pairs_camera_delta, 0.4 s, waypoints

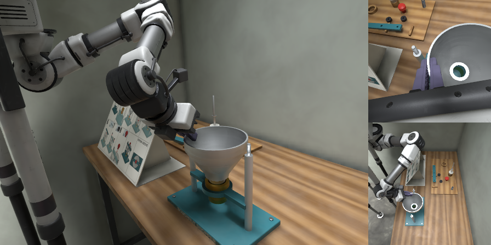R 15 31 558, 46 43 77, 84 6 -53, 4. Base. Camera 399, -8 -95 -31

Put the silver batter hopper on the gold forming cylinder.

position x=+1 y=+11 z=+4 rotation rx=-0.1 ry=+0.1 rz=-0.2 grip=-4
